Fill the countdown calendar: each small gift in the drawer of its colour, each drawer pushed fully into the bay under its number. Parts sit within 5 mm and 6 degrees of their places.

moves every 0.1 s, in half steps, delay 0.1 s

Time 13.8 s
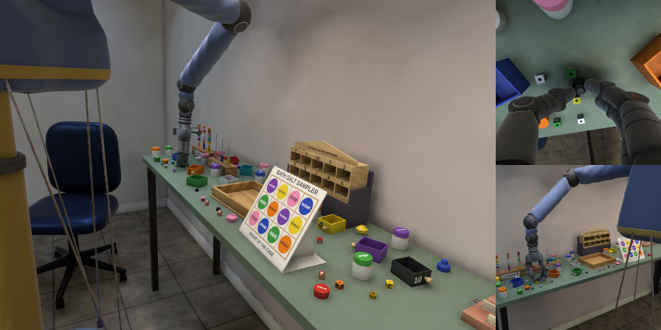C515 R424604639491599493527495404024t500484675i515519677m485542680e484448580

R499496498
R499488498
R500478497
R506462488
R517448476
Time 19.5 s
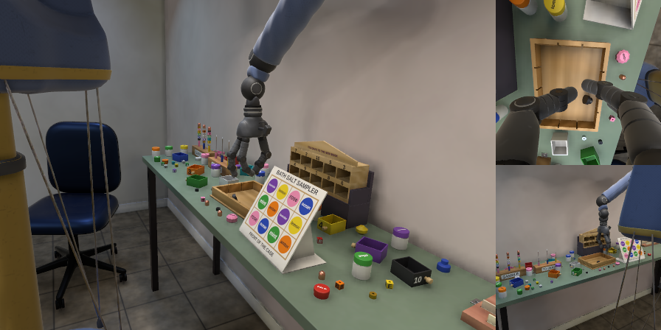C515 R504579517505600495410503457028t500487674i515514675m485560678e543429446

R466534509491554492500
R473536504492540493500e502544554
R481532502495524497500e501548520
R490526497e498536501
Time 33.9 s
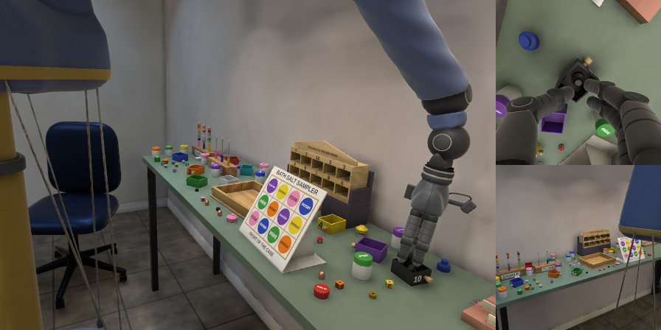C515 R597595420488599503444496417013t500484674i515516676m485523677e525436394

R501494489508548504500t500494502i500504501m500500501
R502494486511560504500i500503501m500499501
R502496486512562503500
R500496487512554503500t500498501
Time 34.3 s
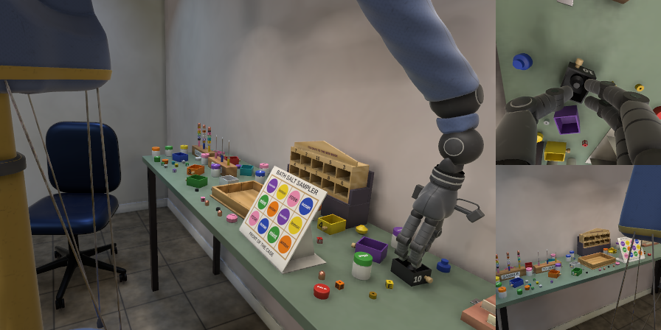C515 R599595418489598515416499446019t500479676i515520678m485521678e523436391

R500496490508538501500
R499496493506524501500
hold
hold
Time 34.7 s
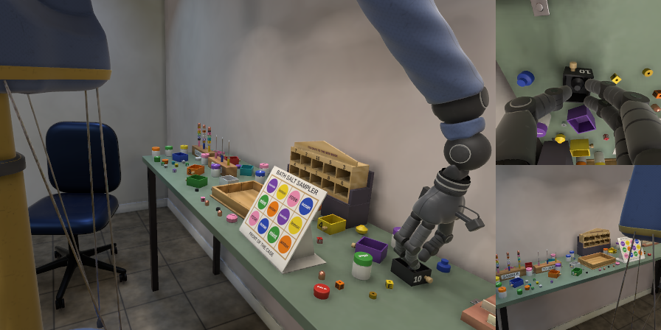C515 R599595416491597521407500464020t500478677i515520678m485521678e521435388

hold
hold
R499496498t500492500i500509500m500508500
R500498500500502500500t500483500i500518500m500517500
Rt500480500i500520500m500520500
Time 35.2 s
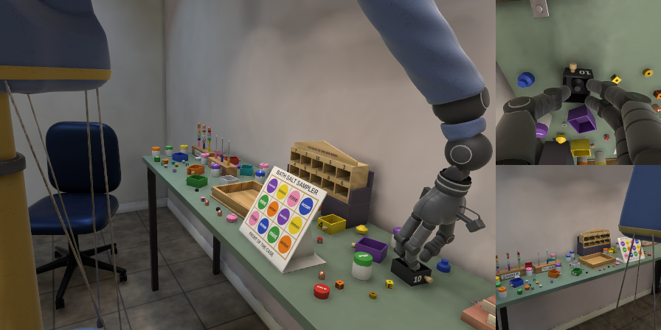C515 R599595416492597521407500464036t500470677i515528678m485528678e521435388

R497498502
R497498502i500507500
R498500501t500498500
R498504501
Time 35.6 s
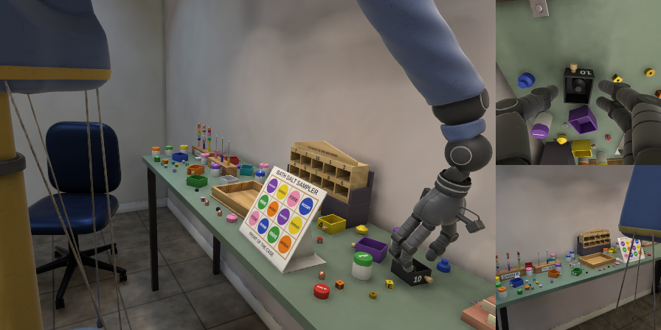C515 R600596417492597521407500464063t500456677i515541678m485542678e522435389

R497508502
R496518501
R497524500499502498500
R496522498
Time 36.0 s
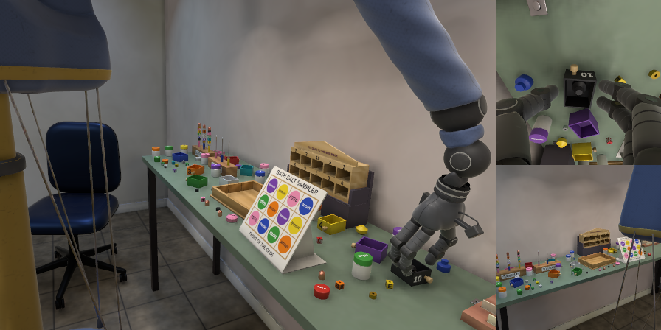C515 R600600417492597521407500464063t500456677i515542678m485542678e523437392

R497514500
hold
hold
hold
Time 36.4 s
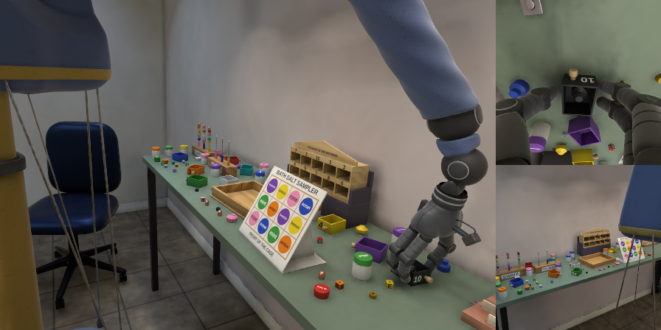C515 R600603417492598521406500465063t500456677i515542678m485542678e524438393

hold
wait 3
Rt500505500i500495500m500495500
hold
Rt500505500i500495500m500495500
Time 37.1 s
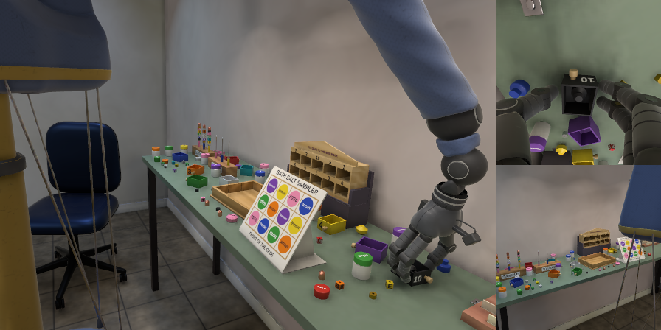C515 R600603417492598521406500465058t500459677i515539678m485540678e524437393

R497494500t500505500i500495500m500495500
Rt500505500i500495500m500495500
Rt500501500i500500501m500495500
Rt500504499i500498500m500498500
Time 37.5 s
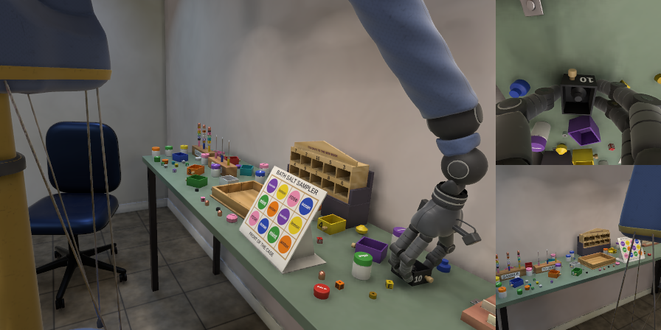C515 R600602417492598521406500465050t500463677i515536678m485535678e524437393

Rt500509497i500494498m500494498
Rt500515496i500489497m500491497
Rm500489497
Rt500514497i500489498
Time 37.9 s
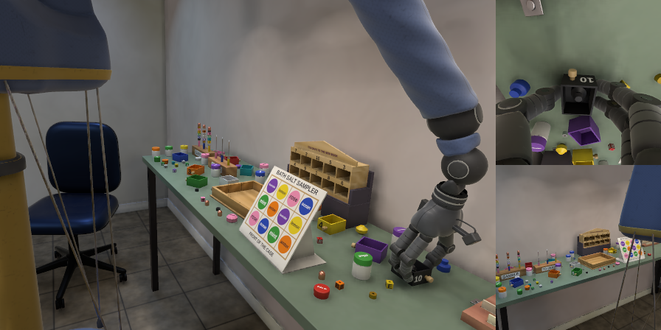C515 R600602417492598521406500465048t500464676i515535678m485535678e524437393

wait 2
R497488500
R497478500
R496462498
R496450498
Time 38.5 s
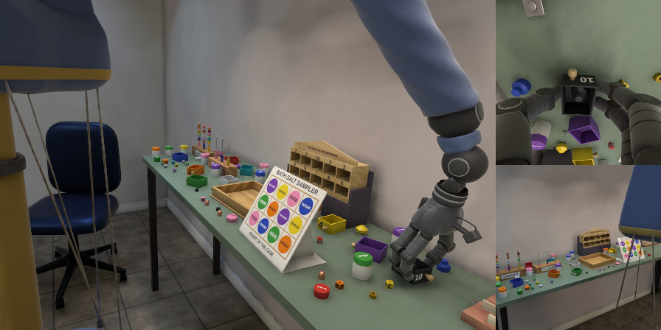C515 R600599417492598520406500465048t500464676i515535678m485535678e522436390

R497448500
R497458502496502501500
R490470510
R486476521496504501500
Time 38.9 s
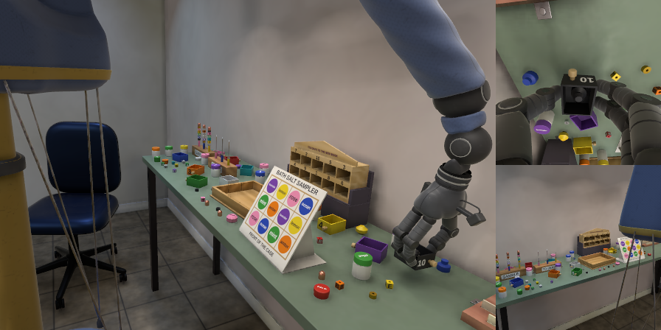C515 R599591417493598519406500466048t500464676i515535678m485535678e519433386

R476478534496508501500
R465476549498514501500
R453474563500524500500
R446472576500534500500e481498479
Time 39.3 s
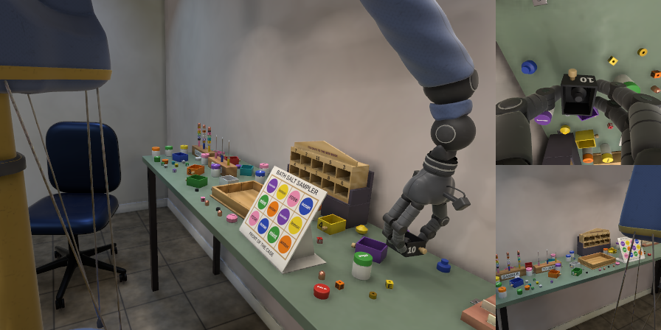C515 R594587425494598517404499473048t500464676i515535678m485535678e516430381

R437472588501542502500e484502477
R434472594501546502500e483502482
R432474595501550502500e490500487
R434474596503550500500e494502492
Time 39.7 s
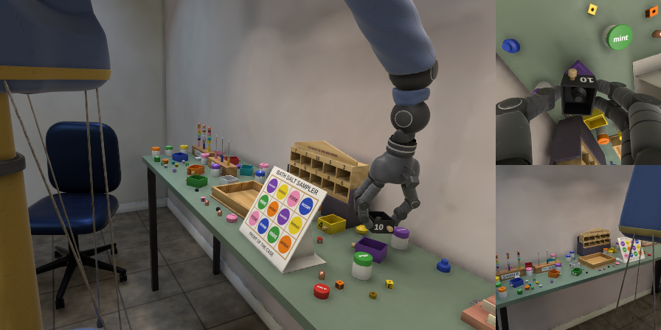C515 R580581447501598519400499510048t500464676i515535678m485535678e511430375

R432476595501550502500e501504502
R434474596501550502500e507506509
R434476596501550502500e514508517
R434476596503550500500
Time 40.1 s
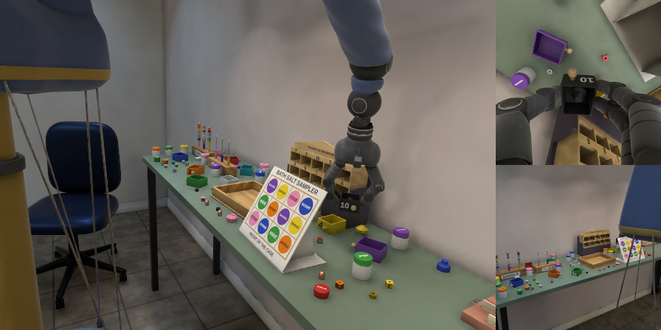C515 R568577465507598518409499541048t500464676i515535678m485535678e512431375

R432476598503550500500
R432476598501550502500
R435476595501548502500
R437476594501546502500
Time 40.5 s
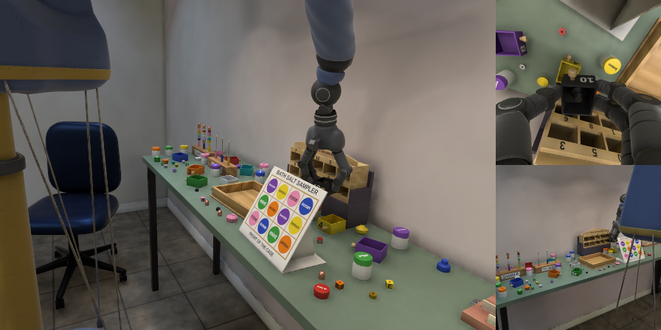C515 R555572486514598515430499571048t500464676i515535678m485535678e519432385

R442478585500536500500
R449480574500524500500
R458486556500514500500
R468488541500508500500
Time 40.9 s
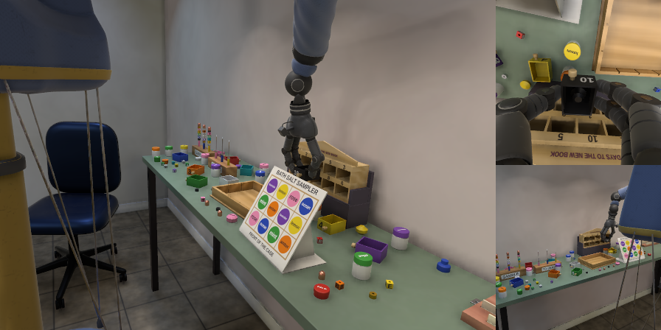C515 R543568504517598512450498586048t500464676i515535678m485535678e527434397

R482490525
R492494516500502497500
R507496512501502494500
R518496513501500494500
